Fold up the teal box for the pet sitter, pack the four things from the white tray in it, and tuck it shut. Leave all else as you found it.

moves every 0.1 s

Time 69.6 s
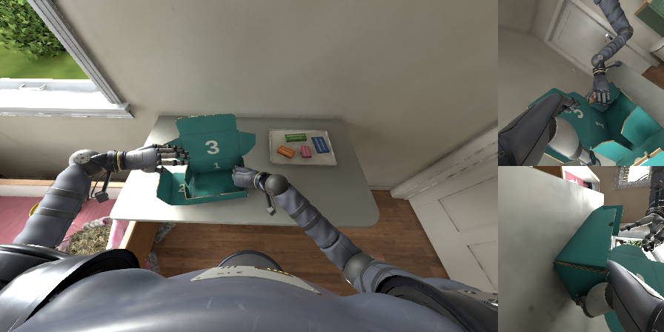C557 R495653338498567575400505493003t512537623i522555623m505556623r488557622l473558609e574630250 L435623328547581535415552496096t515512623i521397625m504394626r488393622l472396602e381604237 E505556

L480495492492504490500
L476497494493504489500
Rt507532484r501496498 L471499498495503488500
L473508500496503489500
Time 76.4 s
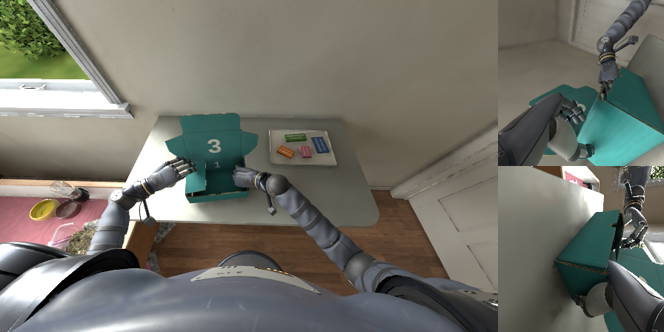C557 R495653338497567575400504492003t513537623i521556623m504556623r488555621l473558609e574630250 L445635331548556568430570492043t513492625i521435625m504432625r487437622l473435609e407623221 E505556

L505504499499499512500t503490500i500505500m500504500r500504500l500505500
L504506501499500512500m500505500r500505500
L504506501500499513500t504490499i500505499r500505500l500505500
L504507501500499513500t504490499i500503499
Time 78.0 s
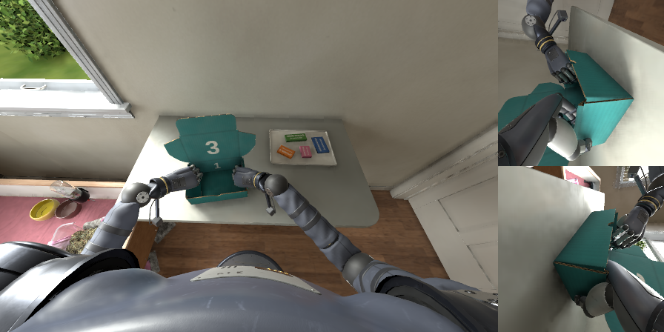C557 R495653338499567574400506493003t512537623i519555623m504556623r487556621l473558609e573630250 L445645332495569572401506488020t514481624i521447624m504445624r487448622l473446609e398618223 E505556

L501510502499500505500i499507498m500503500
L500510502499500503500m500501500
L500510501t505488499i500504499m500499501
Lt505492500i501502500m500498501
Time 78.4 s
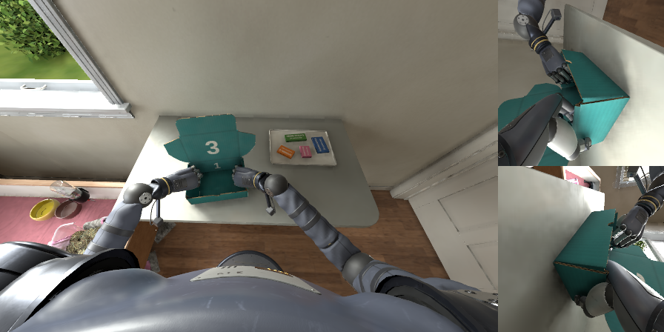C557 R495653338499567574400506493003t512537623i519555623m504556623r487556621l473558609e573630251 L445646332491568572401501487017t513480624i520448624m504448624r487450622l473448609e399618223 E505556

L500509502t506495500i501501500m500498501
Lt504496500i500501500m500498501
Lt503496499
L498506501499500501500t502491498i499504498m500500499
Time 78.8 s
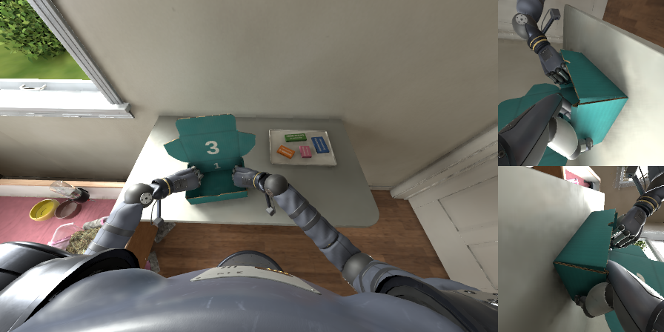C557 R495653338499567574400506493003t512537623i519555623m504556623r487556621l473558609e573630250 L445647331491569572401501488021t515482625i521446626m504445625r487450622l473448609e399618223 E505556

L496509501t503479495i499510495m500504498
L495511501t504472492i499515493m500506497
L496512501i500516493
L498513501t506473492i500520492m501507498r500503500l500503500
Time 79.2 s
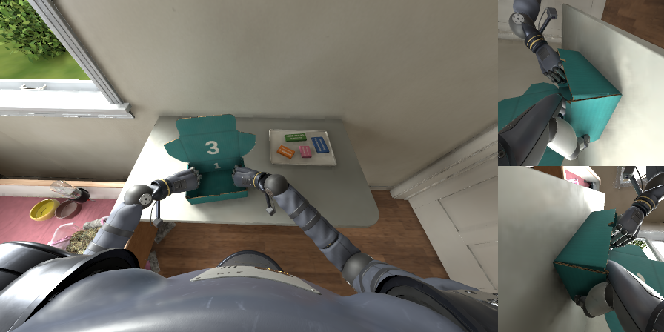C557 R495653338499567574400506493003t512537623i519555623m504556623r487556621l473558609e573630250 L443649332491568573401500487010t513474622i522448624m504449623r487450622l473448609e398618222 E505556

L499514501t507474492i499520492m501507498
L499514500t507472492i498519493m501508498
Lt508470490m500507498
Lt506469489i499516493r501505497
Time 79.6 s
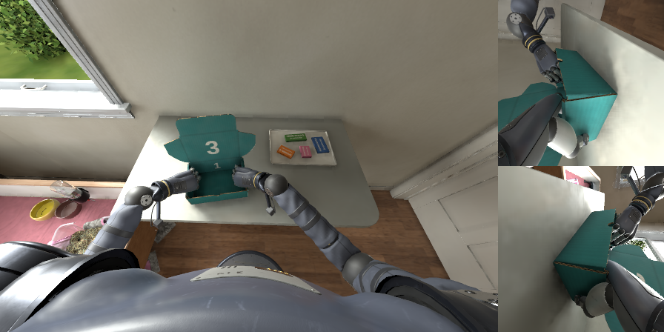C557 R495653338499567574400506494003t512537623i519555623m504556623r487556621l473558609e573630251 L443650332491568573401500487003t512472623i520454624m505453623r487452622l473451609e398618222 E505556

hold
hold
L500515501t507471490i498514493r501503498
L500520501500501500500t506475492i498512494m501504498r501503499
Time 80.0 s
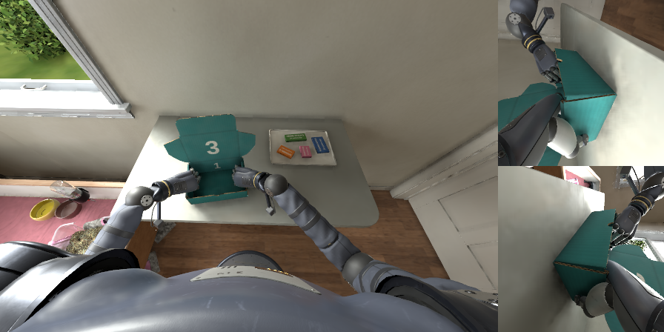C557 R495653338499567574400506494003t512537623i519555623m504556623r487556621l473558609e573630251 L443651332491568573401500487003t510472623i521455624m504454623r487454621l473451609e398618222 E505556

L500522501500501500500t507478494i498510495m501503499r501502499
L500520501500500500500t508480495i498509496
L500520501500500500500t508481496i497508497m500502500
L500521500500501501500t507482496i496506497
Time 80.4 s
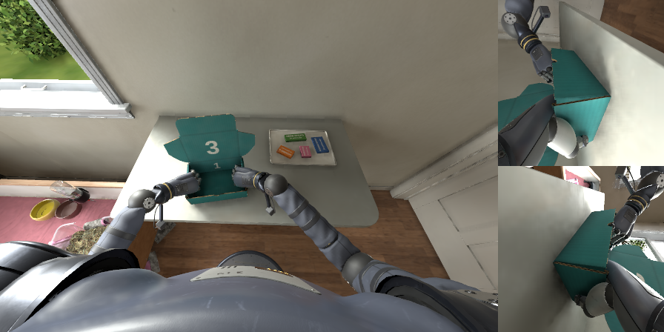C557 R495653338499567574400506494003t512537623i519555623m504556623r487556621l473558609e573630251 L443653332490566574401500486004t509474623i521455624m505454624r488454621l473451609e399618221 E505556

L499520501
L499520501t508482496m500501499r500501500
hold
Lt508483496
hold
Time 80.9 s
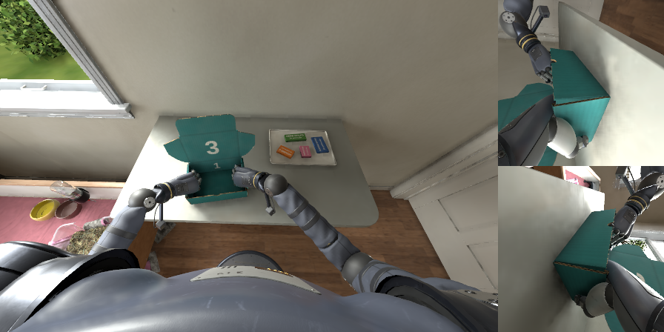C557 R495653338499567574400506494003t512537623i519555623m504556623r487556621l473558609e572630251 L443654332490567573401499487005t509474623i521456623m505454624r487454621l473451609e399618222 E505556

Li499505498
Lt506487498i499504499
L500520501t502496500i500501500m500501500
L500521501t500501500i501500500m500499500r500499500l500499500
L500521501t500502500i500498501m500498500r500498500l500497500
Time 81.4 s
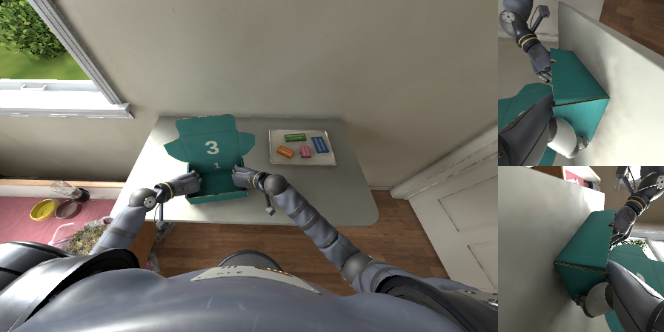C557 R495653338499567574400506494003t512537623i519555623m504556623r487556621l473558609e572630251 L443654332490568572401499486006t508476624i521455624m505454624r487454621l473451609e399618222 E505556

R499502503500500500500 L499502503500500500500t500499500i500501500m500500499r500499500l500498500
Lm500501500r500501500l500501500
Lt500498500
R501502499501499501500 Lt500498499i500502499r500501500
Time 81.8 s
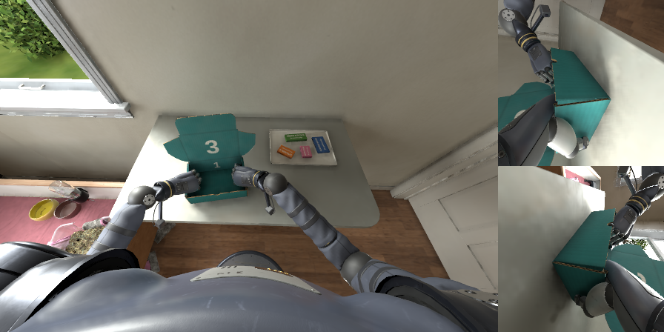C557 R495653338500568574400506494003t512537623i519555623m504556623r487556621l473558609e573630250 L443654331490571570401499486008t508476624i521454624m505453624r487453621l473450609e399618222 E505556

Li500502499
R500503499t508531484r501495498 Lt505494500i500499500m499497501r500496500l499498500
R499505499500497501500t507526489i501490496m500497499r501496498 L499504500503500500500t507488500i499500500m500499501r500499500l499500500
R499508499501494503500t506522491i501492497m500498499r501496499 L497506500504501500500t506483498i499503499m500501500
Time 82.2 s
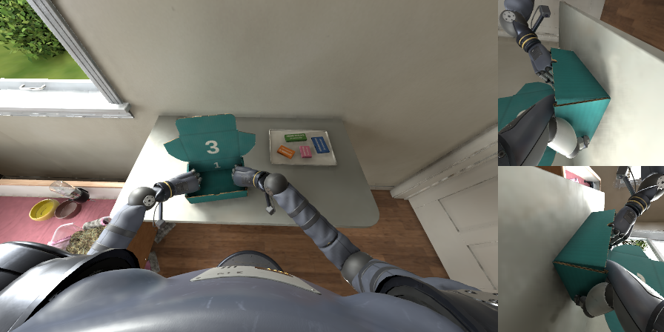C557 R495653338499567574400506493003t512537623i519555623m504556623r487556621l473558609e573630251 L443654331490569571401500486008t510475624i521453624m504452624r487452621l473450609e399618222 E505556

R498511498501494504500t505520493i501494498m500499500r501498499 L498508499504501501500t504481496i499507498m500503499l500501500
R497515498501496503500t504519493i500497499m500501501r500499500 L499511499504501501500t502484496i499505498r500501500
R497518498501497503500t504518493 L499512499t503488497i500503498m500501499
R497520498502496504500t504518493m500501500 L499513499504502500500t503490498i500501500
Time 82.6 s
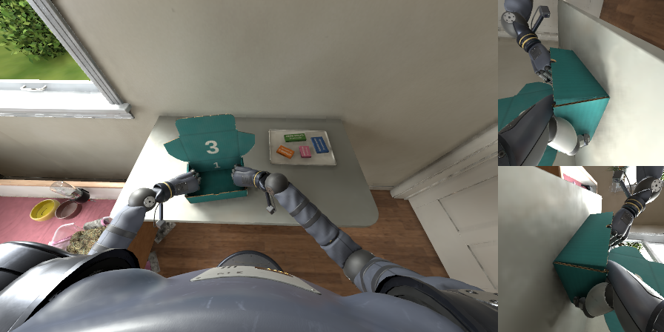C557 R493653339495567574400503491006t512534624i521554623m504556623r488554621l473558609e573629252 L442654332489567573401499486005t512473625i521453624m504452625r487452622l472451609e398618222 E505556

R497521498t505518494i500499499m500501500 L499513499505502500500t503492499m500499500
R498521499r500501500 Lt503493499i500499500
R498521499t506518494 Lt503494499
R498521499 Lt503495499
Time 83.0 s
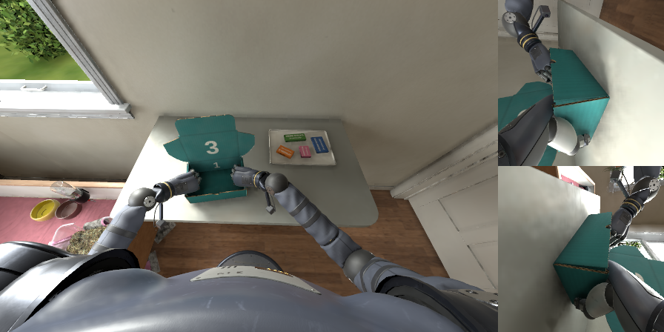C557 R493654339494568573400501491007t510532624i521553622m504557624r488555621l473558609e573629253 L442654333489567573401499485006t512473625i521453624m504451625r487452622l472451609e398618223 E505556

Rt506518495i500500501
Rr500499500
Lt502495499
Li500499500
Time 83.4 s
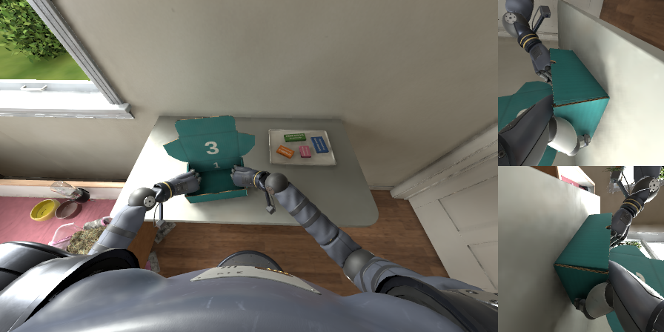C557 R493654339493568573400500490008t510531624i521553623m504557624r488554621l473558609e573629253 L442654333489568573401499486007t513474625i521453624m504451625r487452622l472451609e398618223 E505556

Rr500501500 Lt502496499
Rr500501500
hold
Rt507518495r500499500 Lt502496500
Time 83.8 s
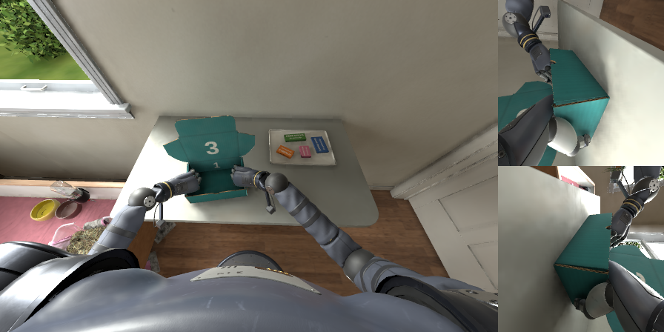C557 R493654339493568573400500490008t510531624i521553623m504557624r488555621l473558609e573629253 L442654333489568573401499486007t513474624i521453624m504451625r487452622l472451609e398618223 E505556

Rr500499500
Li500498501
Rr500501500
hold
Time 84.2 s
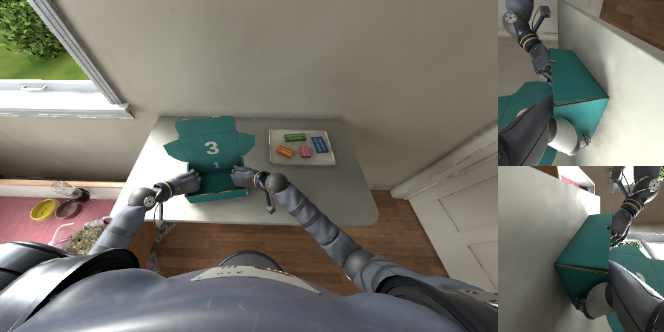C557 R493654339493568573400500490008t510531624i521553623m504557624r488555621l473558609e573629253 L442654333488568573401499485008t513474625i521451625m504451625r487452622l472451609e398618223 E505556

hold
Rr500499500
Rr500499500
hold
hold
Rr500501500
hold
hold
Rr500499500
Rr500499500
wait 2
Rr500501500
hold
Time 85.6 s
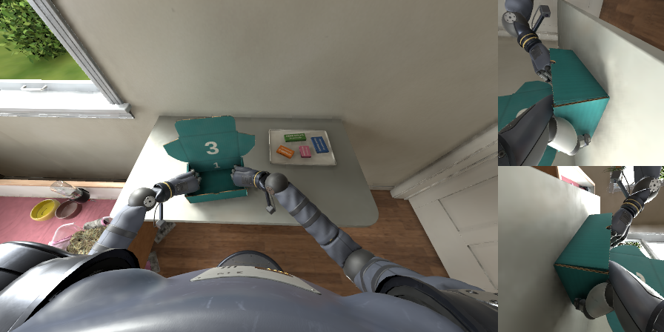C557 R493654339493568573400501490008t510531624i521553623m504557624r488555621l473558609e573629253 L442654333488568573401499485008t513474625i521451625m504451625r487452622l472451609e398618222 E505556

hold
Rr500499500
Rr500499500
hold
Rr500501500
Rr500501500
hold
Rr500499500
Ri500501500r500499500
R499518499t506515496i500502500m500501500r500501500l500501500 L499510499
R499516499t506508498i500505501m500503501r500504500l500503500 L498506499
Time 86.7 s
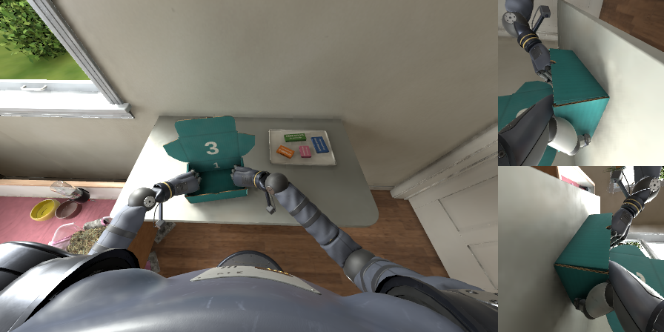C557 R493654339493568573400501490009t510531624i521554623m504557624r488554621l473558609e574629253 L442654332488568573401499485008t513474625i521451625m504451625r487452622l472451609e398618222 E505556

R499514499t505502500i500507502m500504502r500507501l500505500 L497506500
R499513499t505501500i500506502 L497507500
Rt505503500 L496511500
Rt504504500 L496515500
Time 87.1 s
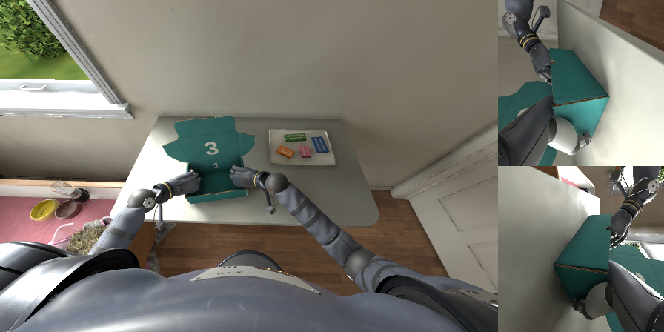C557 R492654338492568573401500489016t513529625i521561625m504561625r488561622l473563609e574629253 L442654332488567573401499485007t514473625i521451625m504451625r487452622l472451609e398618221 E505556

Rt504505500 L497518500
R500513500t504506499 L497520500e495495496
Rt504507499 L497522500e494495496
Rt503507498 L497522500
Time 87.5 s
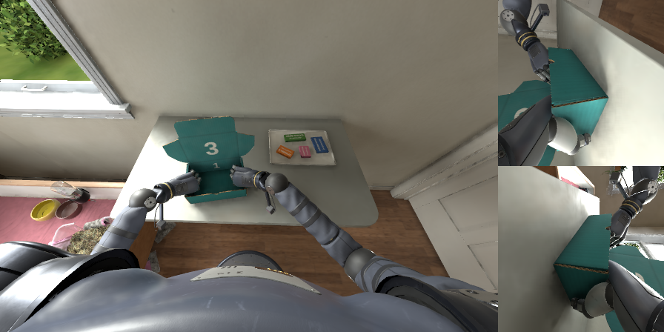C557 R492654339492567574401500489016t515530625i521561625m504561626r488561622l473563609e574629253 L441655332486568572401498484007t514473625i521450625m504451625r487451622l472451609e399619222 E505556

R500513500503498501500t503507498
Rt503508498
L498517500
Rt502509498 L498513500
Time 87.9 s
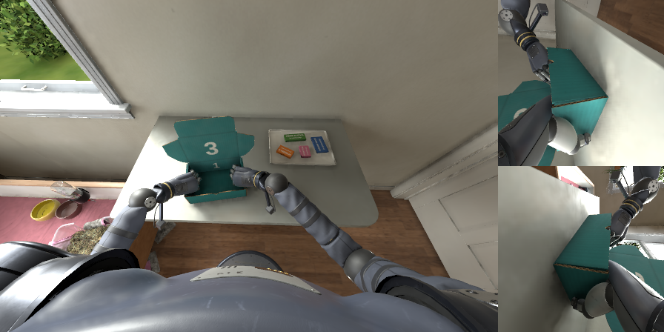C557 R492654339492567574401500490016t515530625i521561625m504561626r488561622l473563609e573629253 L441655332486568572401497484007t514472625i521450626m504450625r487451622l472451609e399619222 E505556

L498511500
hold
Rt502510498
Rt502510497
Rt502508497i500502500m500502500r500503500l499503500
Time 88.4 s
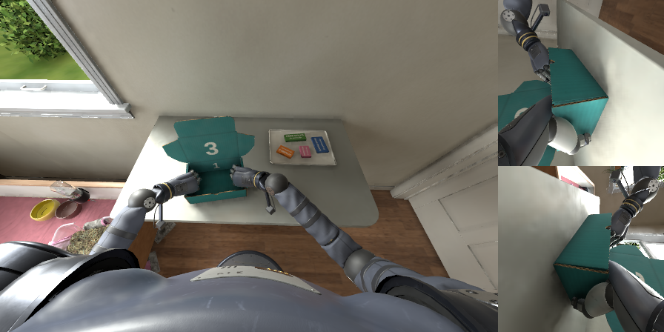C557 R492654339492567573401500490015t515531625i521561625m504561626r488561622l473563609e574629252 L441654332487568572401498484007t515473625i521450625m504450625r487451622l472451609e399618221 E505556

R501510499t502499498i500511500m500511500r500509500l500510500 L498507499t500499500m500501500r500501500
R502506499503496501500t502488498i500519500m500514500r500516500l500516500 L498503498506503499500t500501500i500499500m500499500r500499500
R503502499t502476499i500524500m500518500r500520500l499524500 L497500498t500502500i500498500m500498500r500498500l500498500
R505498500502496501500t500467500i500526500m500522501r500525500l499524497 L496496497504503499500t500503500i500496501m500497500r500496500l500497500
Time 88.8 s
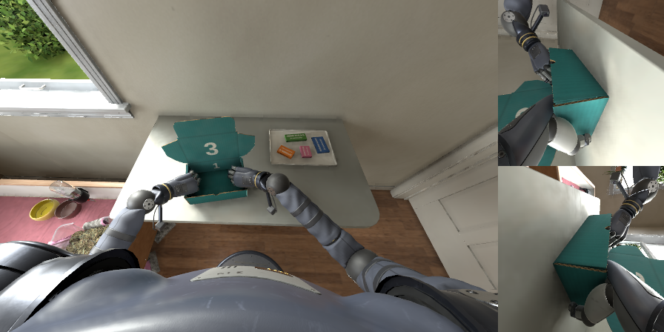C557 R493653337492568573401501488051t517515624i521583626m504578626r487580622l472586610e576629251 L441653330487567573401498484010t514474625i521450625m504449625r487449623l473450609e400618219 E505556

R504494499499497501500t499472501i500526499m500526501r500523500l500520494 L496488497500503498500t500504500i500494501m500496500r500496500l499495500
R502490498497498501500t498479499i500518498m500524499r500522499l501511495 L498478497495502497500t500508500i500479501m500488500r500485499l498484501e488492505
R501482497495499500500r500514499l500508496 L499465494490501498500t501508499i500477499m500484500r500481499l499482500e487493512
R502475496492499500500l499506497 L497454490485501498500t501503499i500483499m500485500r501484500e479489521
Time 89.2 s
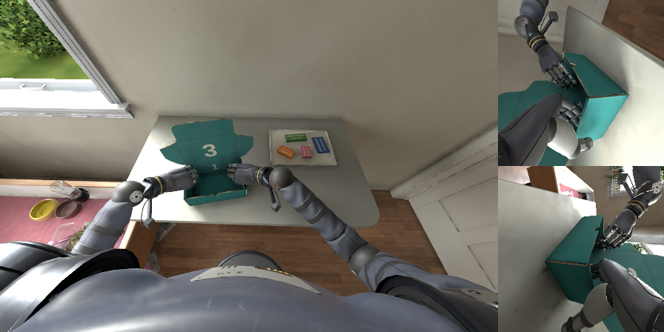C557 R495648336491571570401500487096t515489623i521603625m504604626r487605622l473600605e578627254 L441644328490574567401500486030t514481625i521435627m504438625r487436622l471436610e395615222 E505556

R503469495489499499500 L489452488484500497500t500498500i500494499r501492500l501492499e473482522
R505465495488500498500m500501500 L479455486486499497500t500496500l501494500e472477516
R508465495488500498500 L472468485487492494500t500496500l501496500e484484500
R513467495488500499500 L469483485486483489500
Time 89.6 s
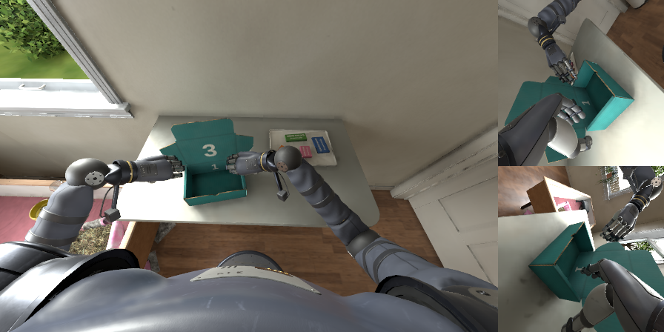C557 R497634333492582556401500486096t515488623i521601626m504606625r487607622l472604602e578624264 L433626321493587549402502482035t515478624i521429626m504429625r488428622l472427609e385607227 E505556

R522473497491501500500 L472493487486477486500t500499500
R530481500493503501500 L477497489485475485500
R533489502491508503500e514497496 L480498491485475485500
R533495502487512505500e511500491 L481499492485475486500
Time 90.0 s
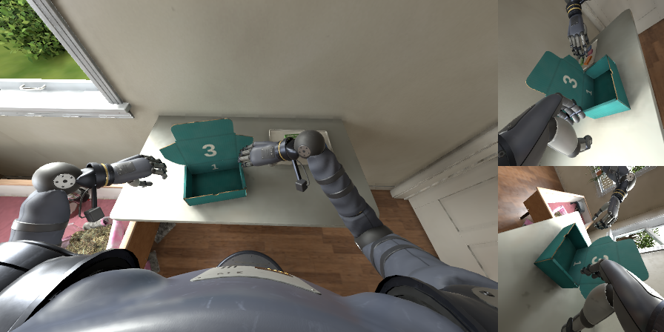C557 R508625333493589545400496492096t515488623i521601626m504606625r487607621l472604602e583620267 L422624316500596527417515446034t515478624i521429626m504429625r488428622l473426609e387608220 E505556

R531499502485514507500 L482500492485475485500
R528500502485514507500 L483501491485476485500
R526501501485514506500 L483501491485476486500
R524501501486514506500 L483500492485475486500
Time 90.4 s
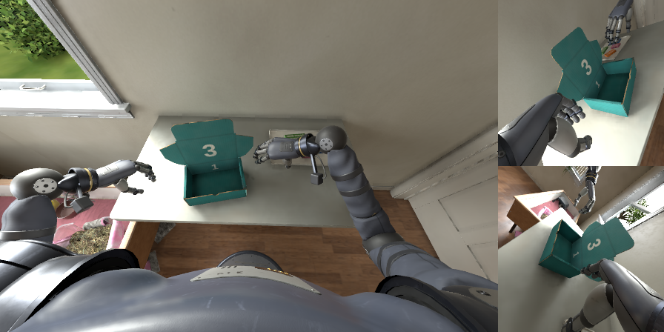C557 R523625332490597523403485518096t515488623i521601626m504606625r487607621l472604602e588620263 L414624311519598505451514414034t515478624i521429626m504429625r488428622l473426609e390610216 E505556

R520501501487512506500 L484501492486476486500
R517502501488511505500 L486501492487478486500
R515502501491509504500 L488501493489481489500
R512501500493507503500 L491501495491485491500
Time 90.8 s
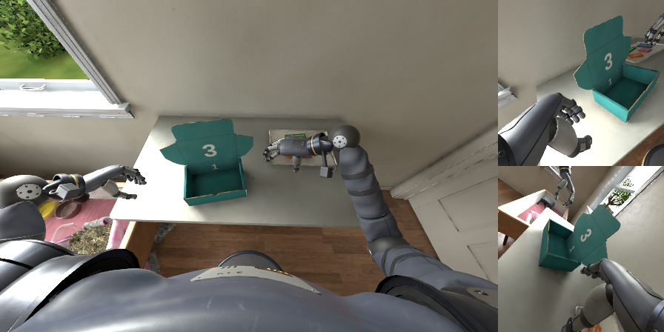C557 R530625332485598510408482536096t515488623i521601626m504606625r487607621l472604602e590620260 L409624307537593496483503402034t515478624i521429626m504429625r488428622l473426609e393610213 E505556

R507501500496504502500 L495501497494491495500
hold
hold
L500500500
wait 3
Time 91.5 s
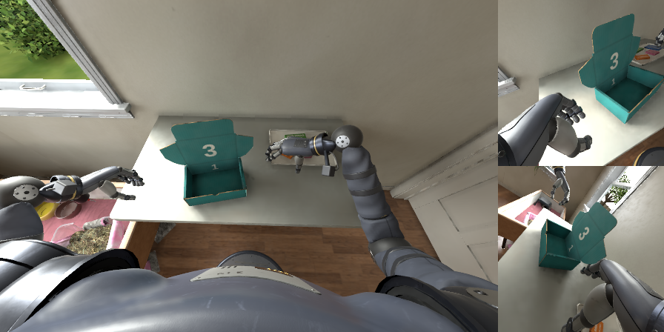C557 R531625332484598508409482538096t515488623i521601626m504606625r487607621l472604602e590621260 L408624307540591495488500401034t515478624i521429626m504429625r488428622l473426609e393610213 E505556

Ri501505499r500493501
Ri502505499m501500500r500467498l502483506
Ri503503499m502500500r502439474l505451500
Ri502501500r502445453l507437475
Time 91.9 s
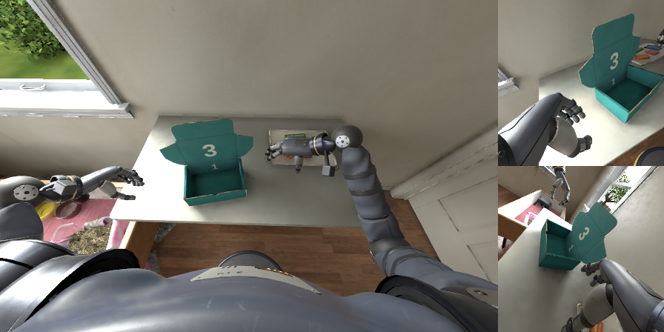C557 R531625332484598508409482538096t515488623i522606624m505606625r487585622l473594607e590621260 L408624307540592495488500401034t515478624i521429626m504429625r488428622l473426609e393610213 E505556

Rr504470449l505456455
Rl503484461
Rl501499481
Rr500500498l500500493
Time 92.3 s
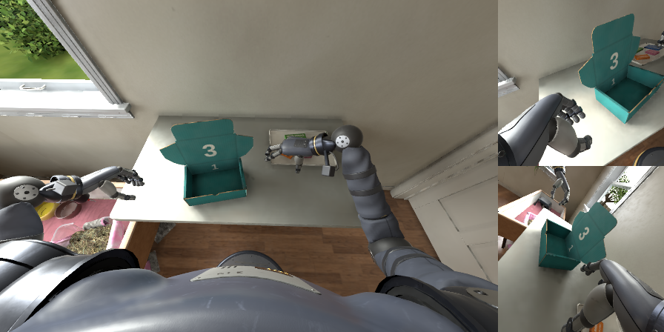C557 R531625332484598508409482538096t515488623i524606624m506606625r490540567l478539564e590621260 L408624307540592495488500401034t515478624i521429626m504429625r488428622l473426609e393610213 E505556

Rr500500499l501500496
B501500500
B509500500
B521500500
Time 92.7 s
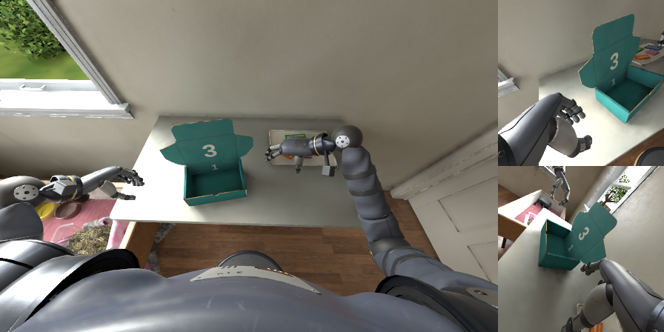C557 R531625332484598508409482538096t515488623i524606624m506606625r490540566l479539560e591621261 L408624307540592495488500401034t515478624i521429626m504429625r488428622l473426609e393610214 E505556

R500501503499500500500 B528500500
B523500500
hold
hold
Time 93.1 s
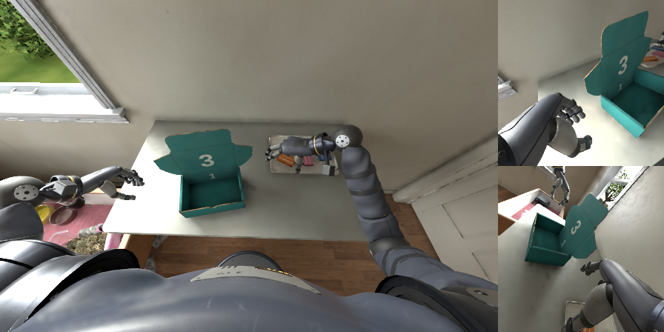C557 R531626331484598506409482538096t515488623i524606624m506606625r490540566l479539560e590620257 L408625305540592494488499401034t515478624i521429626m504429625r488428622l473426609e393610209 E505556

hold
R500498496
hold
hold
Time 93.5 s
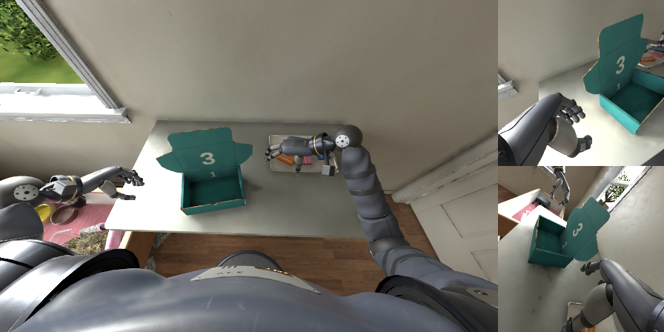C557 R531625332484598507409482538096t515488623i524606624m506606625r490540566l479539560e590620260 L408624307540592495488500401034t515478624i521429626m504429625r488428622l473426609e393610213 E505556

L500500501
hold
hold
hold
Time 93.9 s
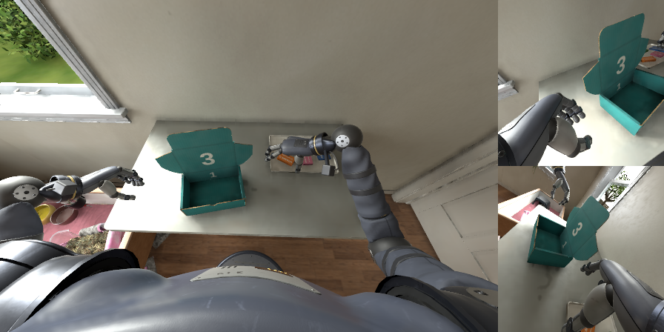C557 R531625332484598507409482538096t515488623i524606624m506606625r490540566l479539560e590621261 L408624307540592495488500401034t515478624i521429626m504429625r488428622l473426609e393610213 E505556

hold
hold
R515506511500495498500t500508501i500494501m500496500
R530513523499490496500t500517501i500486501m500488500
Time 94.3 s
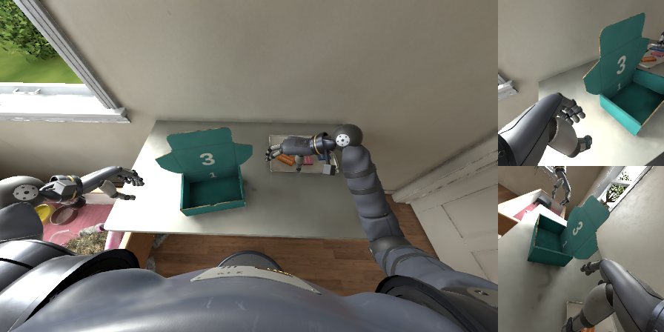C557 R533627334485599507408483535096t515490623i524604625m506606625r490540566l479539560e592619261 L408624307540591495488500401034t515478624i521429626m504429625r488428622l473426609e393610213 E505556

R538514531499487495500t500516501i500486501m500488500
R540512533499485494500t500513500i500489500m500488500
R540510533499484494500i500496500m500488500
R540510532499485494500i500496500m500495500
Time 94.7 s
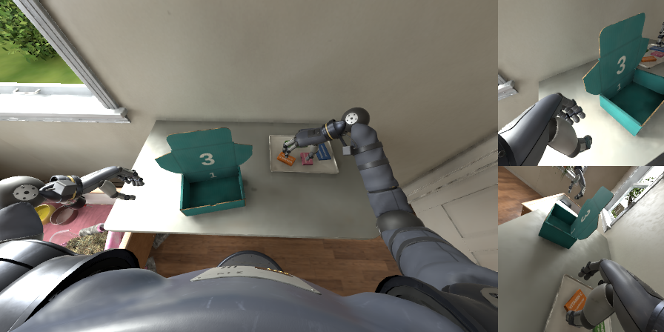C557 R548632346491600502402491517069t515506624i523589626m506592625r490540566l479539560e595609274 L408624307540592495488500401034t515478624i521429626m504429625r488428622l473426609e393610212 E505556

R537517530499488495500i500496500m500495500
R533525526499491496500t500502500i500501500m500499500
R525527519500494497500t500506500i500499500m500497500r500500499l500500499
R517523513t500501500i500498500r500500499
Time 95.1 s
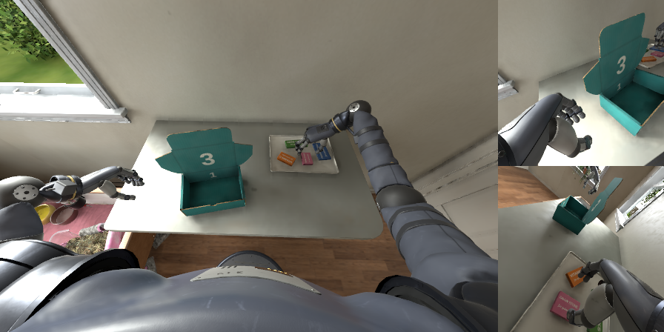C557 R565642359497600500400497500061t515510624i523588626m506586625r490540566l479539560e593600285 L408624307540592495488500401034t515478624i521429626m504429625r488428622l473426609e393610212 E505556

R509513506t500504500m500498500
R503504502500500499500t500497500m501500500r500500501
Rr500500501
hold
